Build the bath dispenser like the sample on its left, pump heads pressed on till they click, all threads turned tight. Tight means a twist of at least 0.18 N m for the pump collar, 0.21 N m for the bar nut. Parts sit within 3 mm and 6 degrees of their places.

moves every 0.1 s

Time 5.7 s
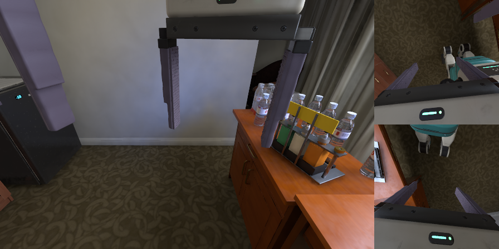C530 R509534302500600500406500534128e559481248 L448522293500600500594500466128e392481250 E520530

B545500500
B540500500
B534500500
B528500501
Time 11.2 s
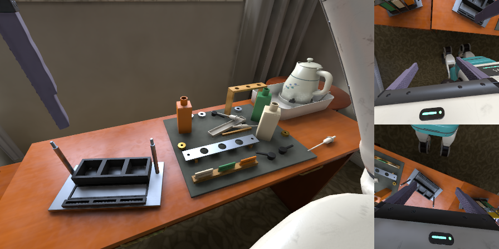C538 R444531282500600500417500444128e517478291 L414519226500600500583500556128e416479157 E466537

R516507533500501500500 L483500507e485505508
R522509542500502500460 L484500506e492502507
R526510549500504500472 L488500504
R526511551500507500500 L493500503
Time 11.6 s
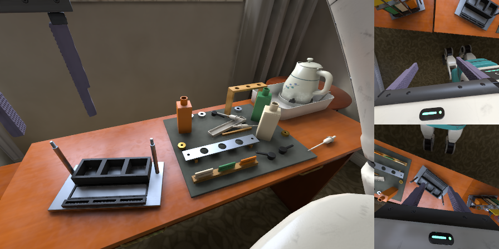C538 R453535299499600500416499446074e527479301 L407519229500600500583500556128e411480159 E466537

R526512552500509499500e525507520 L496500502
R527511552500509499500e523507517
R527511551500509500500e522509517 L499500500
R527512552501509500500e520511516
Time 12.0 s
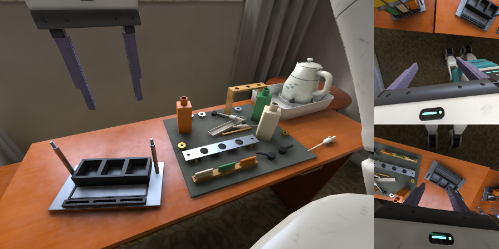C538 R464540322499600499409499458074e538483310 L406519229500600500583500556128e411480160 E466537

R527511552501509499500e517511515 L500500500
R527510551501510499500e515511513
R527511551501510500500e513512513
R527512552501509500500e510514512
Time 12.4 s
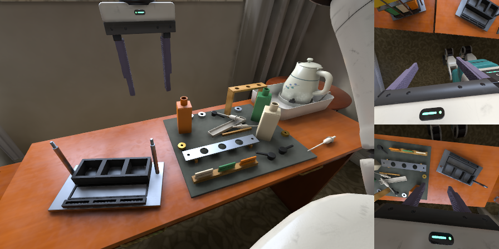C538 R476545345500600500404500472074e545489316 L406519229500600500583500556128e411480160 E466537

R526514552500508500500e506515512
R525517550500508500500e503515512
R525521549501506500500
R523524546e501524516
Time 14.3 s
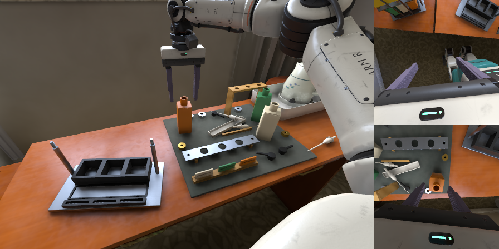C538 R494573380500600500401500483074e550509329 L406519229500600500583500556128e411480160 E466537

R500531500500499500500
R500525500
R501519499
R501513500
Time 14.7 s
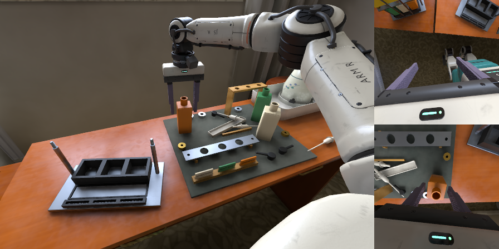C538 R494584380500600500402500482074e551514331 L406519229500600500583500556128e411480160 E466537

R500507500
R500502500500500500460
R500500500500500500460
R500499500500500500460
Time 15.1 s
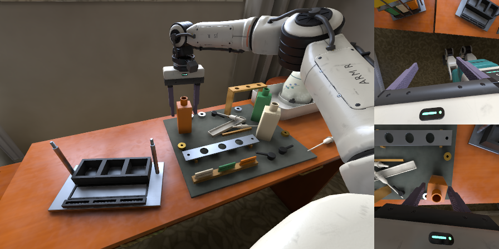C538 R494586380500600500402500482074e552514331 L406519229500600500583500556128e411480160 E466537

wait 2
R500500500500500500460
R500500500500500500490
R500500500500500500490
R500499500500500500490
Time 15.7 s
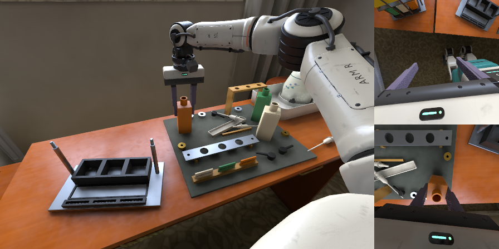C538 R494586380500600500402500482052e552514331 L406519229500600500583500556128e411480160 E466537

R500492500
R499484499
R494479496
R487477491
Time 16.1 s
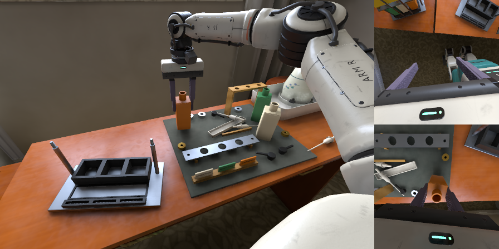C538 R493579378500600500402500482052e551512330 L406519229500600500583500556128e411480160 E466537

R475476482
R464477473e480485492
R457481467e475486491
R454486464e472489491
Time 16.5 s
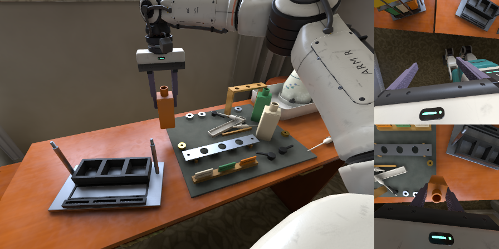C538 R477570366500600500402500482052e542506327 L406519229500600500583500556128e411480160 E466537

R453489463e469491490
R453490463e466493488
R453491463498503498500e457497484
R454491462495507496500
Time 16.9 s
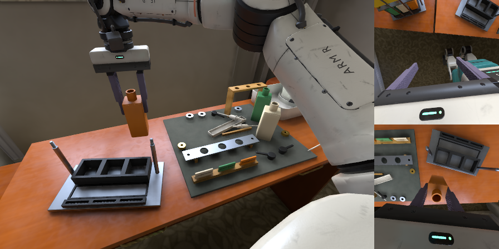C538 R456566350503600498401502485052e526503322 L406519229500600500583500556128e411480160 E466537

R456494462495508495500
R458497464496508495500
R457502464497505496500
R456508464
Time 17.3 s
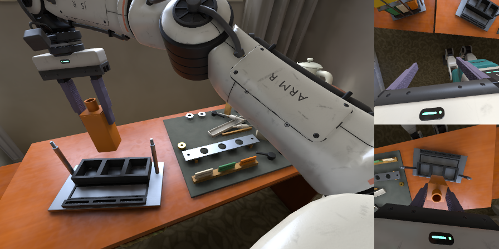C538 R437566333509599491401509494052e501510310 L406519229500600500583500556128e411480160 E466537

R464510472
R481506486
hold
hold
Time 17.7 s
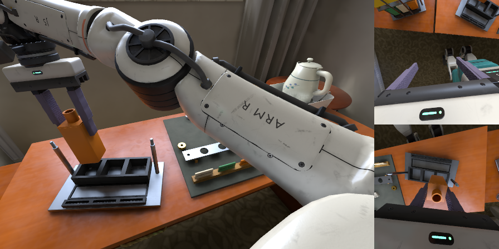C538 R430568328509599492401509494052e489517300 L406519229500600500583500556128e411480160 E466537

hold
hold
hold
R501500501500501500500 B500500502
R503500502 L500500498 B500500505
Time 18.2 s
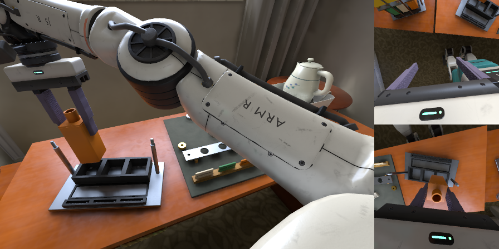C538 R430568328509599492400508495052e490516300 L406519229500600500583500556128e411480160 E466537

R504500503500501500500 L499500496500499500500 B500500509
R505499503500501500500 L499500495500498500500 B500500512
R506499504500502500500 L499500494500498500500 B500500515
R509499506 L500500494 B500500518
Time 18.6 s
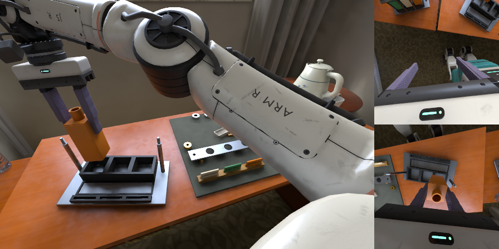C538 R433568330509599492400509497052e494514304 L406519227500600500581500558128e411481158 E466537

R511500507500502500500 L500500495500499500500 B500500520
R513500507500503500500 L499500497 B500500521
R514500508500504500500 L499500498500499500500 B500500521
R516499509499504500500 B500500520
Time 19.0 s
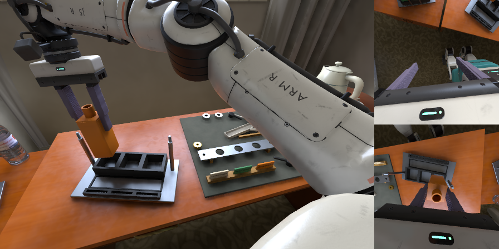C538 R439568333508599491400509502052e502510310 L406519225500600500581500559128e410482158 E466537

R516500509499504500500 B500500519
R515500508500504500500e518490509 L501500502 B500500516
R515500507500503500500 L501500503500501500500 B500500513
R514499507500503500500 L501500504 B500500510
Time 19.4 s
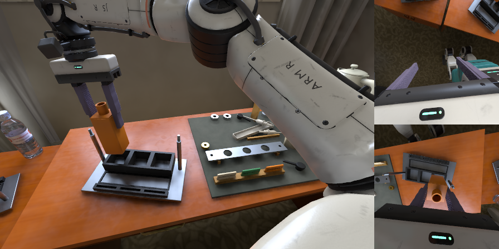C538 R445568337508599490401508507052e509507315 L406519226500600500581500559128e410482158 E466537

R511500506500503500500 L500500505500501500500 B500500507
R508500505 L500500505500502500500
R507500504500501500500 L501500505
R506500503500501500500 L501500505500501500500
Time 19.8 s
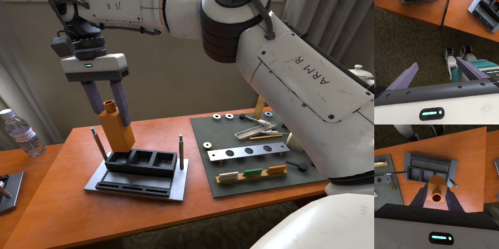C538 R449568339507599490401508510052e513506317 L406519228500600500582500557128e411481159 E466537

R504500502500501500500 L501500503500501500500
L500500501
hold
hold
R495505497
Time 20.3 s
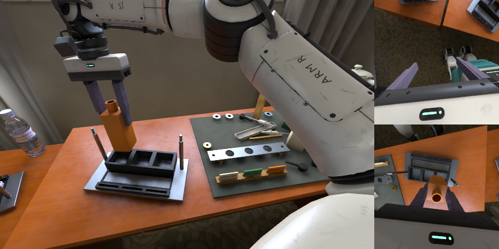C538 R450568339507599490401508511052e514506317 L406519229500600500583500556128e411480160 E466537

R490511494
R488513493
R489511494
R494506496
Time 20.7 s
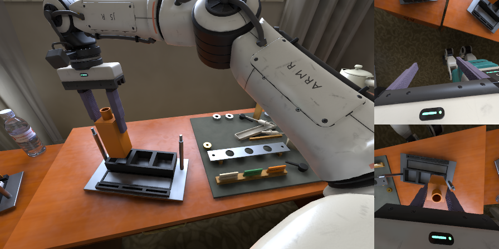C538 R445573336507599490401508511052e511509317 L406519229500600500583500556128e411480160 E466537

hold
hold
hold
hold
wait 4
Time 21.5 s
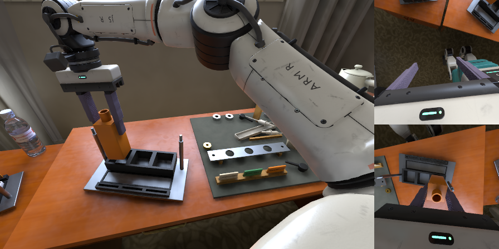C538 R445573336507599490401508511052e510509317 L406519229500600500583500556128e411480160 E466537

R500501500500500499500
R499503500
R499506501501500499500
R500506501501500500500
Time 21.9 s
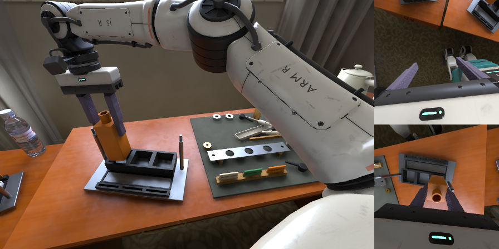C538 R445575336508599491401509511052e509510316 L406519229500600500583500556128e411480160 E466537

R500505500
R500502502
R498501503
R497500503
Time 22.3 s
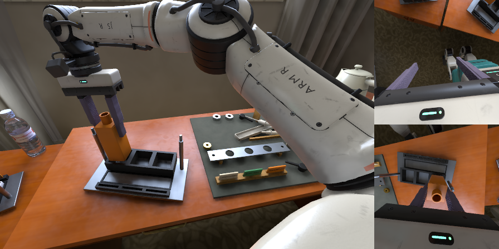C538 R444576337508599491401509511052e509510316 L406519229500600500583500556128e410480160 E466537

R498501502
R500502500501500501500
R501503499503500502500
R501503499503500502500
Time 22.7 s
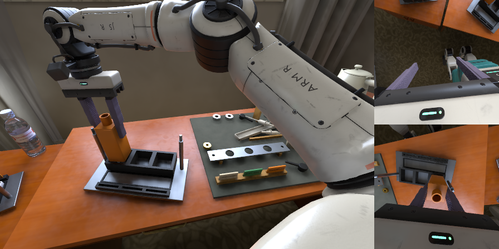C538 R444577337507600493401507511052e510510317 L406519229500600500583500556128e410480160 E466537

R502504499503500502500
R502505498503500502500
R502504498502500502500
R501504498502500502500
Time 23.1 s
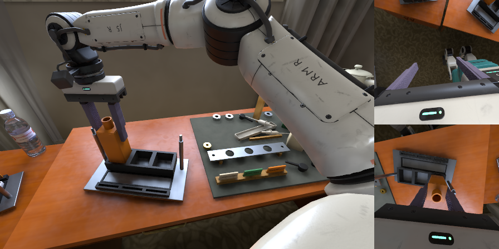C538 R445579336504600497401504511052e515508319 L406519229500600500583500556128e410480160 E466537

R501504498502500502500
R502504498
R502504498501500501500
R501505499
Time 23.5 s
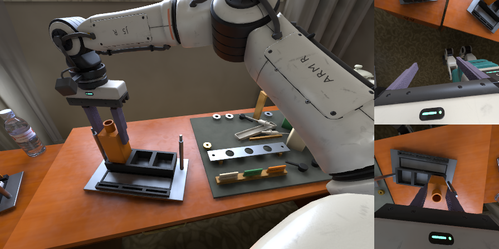C538 R446581335502600499401502511052e518507320 L406519229500600500583500556128e411480160 E466537

R500505500501500501500
R500506499
R501505499
R500505500
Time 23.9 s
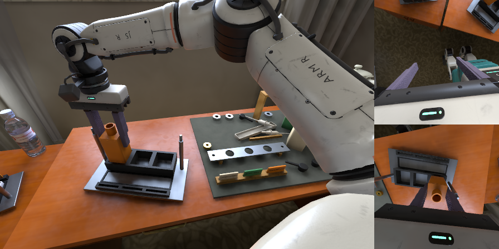C538 R446583335501600500401501511052e518507320 L406519229500600500583500556128e410480160 E466537

R500505500
R500505500501500500500
R501504500
R501502500
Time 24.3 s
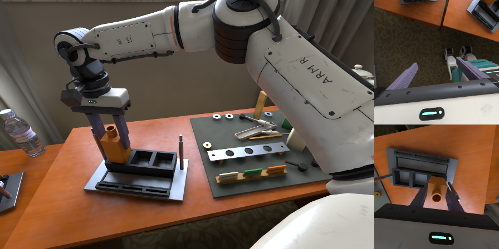C538 R446585335500600501401500511052e518507321 L406519229500600500583500556128e410480160 E466537

R500502500
hold
hold
R500500500500500500500
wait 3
R500500500500500500511
hold
hold
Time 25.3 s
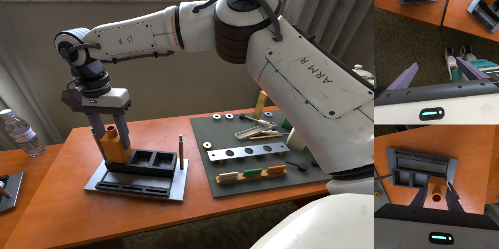C538 R446585335500600501401500511052e519507321 L406519229500600500583500556128e411480160 E466537

hold
hold
hold
R500499500
R500493500
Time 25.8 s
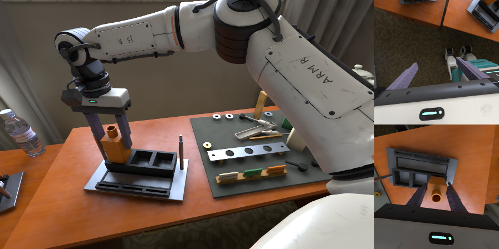C538 R446585335500600501401500511063e519507321 L406519229500600500583500556128e411480160 E466537

R500484500
R500472500
R500463500
R504464501
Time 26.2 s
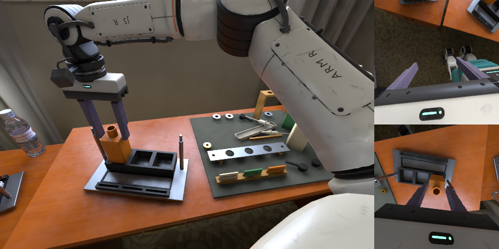C538 R446574335500600501401500511063e519504319 L406519229500600500583500556128e411480160 E466537

R511471503
R526479510
R542485515e539488508
R553493519500502500500e549490509
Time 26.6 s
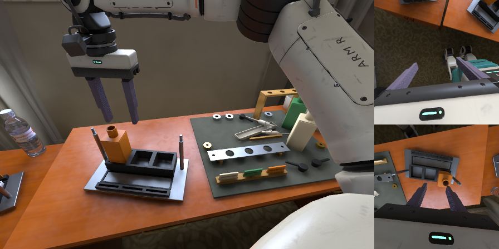C538 R457564339500600501401500511063e530499320 L406519229500600500583500556128e411480160 E466537

R557500521500505500465e552496509
R557507522500514500500e552501507
R557512522500523500500e551503504
R557516521500532500500e550508503
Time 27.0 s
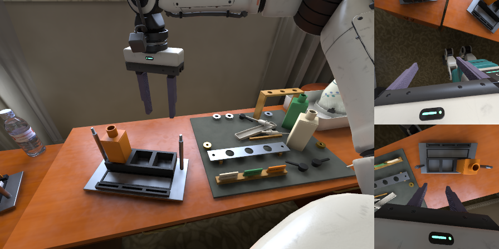C538 R482566348499600501405499531050e553498323 L406519229500600500583500556128e411480160 E466537

R556518520501539501500e550516503
R556519520501542501500e550525503
R556519520500543501500e547527500
R557516519500543501500e545528496
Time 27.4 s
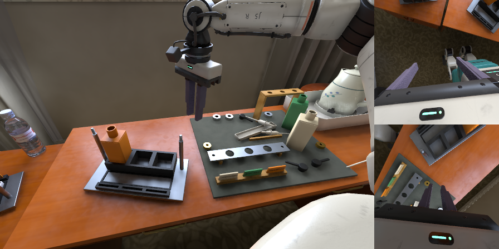C538 R503573356498600503434497575028e576508324 L406519229500600500583500556128e410480160 E466537

R558511518500542501500
R559506517500542502500
R560502517500543502500
R560500516500543502500
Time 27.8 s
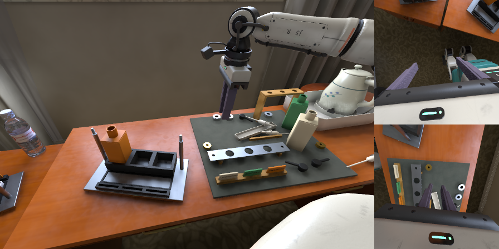C538 R532578365496600504501496600028e594519318 L406519229500600500583500556128e410481160 E466537

R560498516500542502500
R560498516499542502500
R560501515499541502500
R559506516500534501500
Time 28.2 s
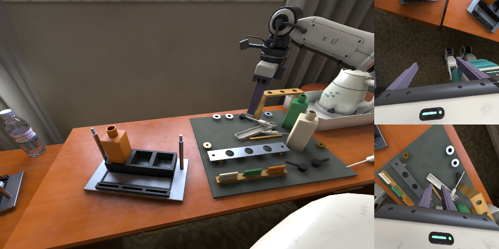C538 R558577372495600505560499580028e606529311 L406519229500600500583500556128e410481160 E466537

R556511516500526501500
R547515514500516500500
R536516511500507499500
R520516507500502499500
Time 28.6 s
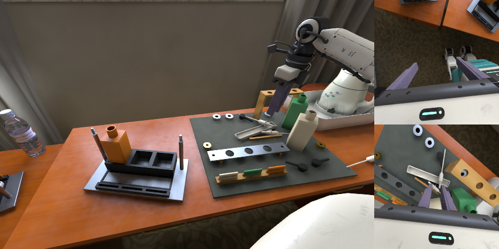C538 R579584378495600506579500561028e610536307 L406519229500600500583500556128e410481160 E466537

R508515504
R502510502
hold
hold
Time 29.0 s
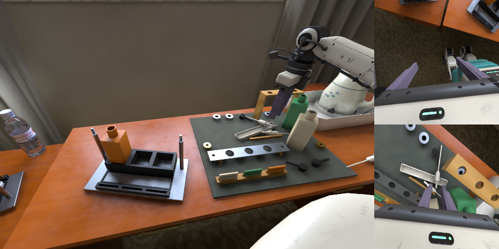C538 R581588379496600506580500561028e611537306 L406519229500600500583500556128e410480160 E466537

hold
hold
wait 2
R500510500501500501500
R499519501501499501500
